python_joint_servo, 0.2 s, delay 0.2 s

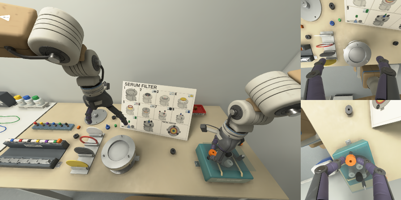R joints 125 34 -122 131 -63 13 -153, 306 -247 128, 0 0 -100, 91 -41 0, 26, tips 0 -21 146, 0 22 146. L joints 132 23 -113 109 -72 33 -96, 362 190 230, 0 0 -100, 0 -100 0, 126, tips 0 75 146, 0 -74 147. Torso joints 474. Base. Camera 109 3 554, 78 3 -63, 4 -100 0
right.servo_j([2.184, 0.602, -2.138, 2.295, -1.103, 0.219, -2.679])
right.gripper.move(0.026)
right.move_thumb(0.000, -0.021, 0.146)
right.move_index(0.000, 0.022, 0.146)
left.servo_j([2.311, 0.395, -1.968, 1.904, -1.261, 0.581, -1.674])
left.gripper.move(0.126)
left.move_thumb(0.000, 0.075, 0.146)
left.move_index(0.000, -0.074, 0.147)
torso.move(0.474)
base.move(0.000, 0.000, 0.000)

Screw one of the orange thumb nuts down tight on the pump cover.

right.servo_j([2.182, 0.601, -2.137, 2.294, -1.104, 0.218, -2.696])
right.gripper.move(0.006)
right.move_thumb(0.000, 0.002, 0.137)
right.move_index(0.000, -0.009, 0.133)
left.servo_j([2.310, 0.395, -1.969, 1.903, -1.261, 0.582, -1.674])
